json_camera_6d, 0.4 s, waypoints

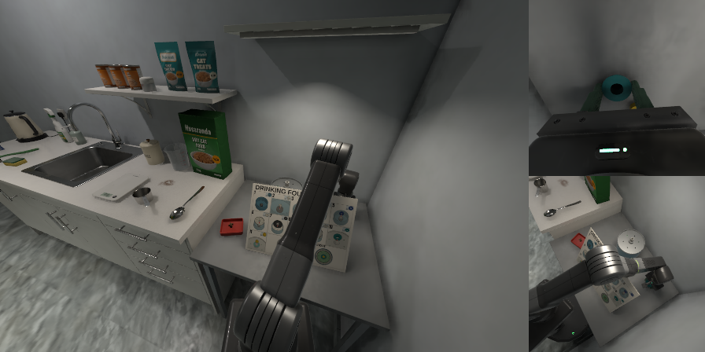R 396 198 945, 0 83 56, -95 -18 26, 51. Base. Camera 720, 0 -82 -57
{"arm": {"position": [0.396, 0.198, 0.945], "rotation": [-0.318, 0.535, -0.783, -0.948, -0.180, 0.263], "gripper": 0.051}, "base": [0.000, 0.000, 0.000]}

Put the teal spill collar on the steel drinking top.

{"arm": {"position": [0.391, 0.179, 0.934], "rotation": [-0.318, 0.534, -0.784, -0.948, -0.181, 0.262], "gripper": 0.041}, "base": [0.000, 0.000, 0.000]}
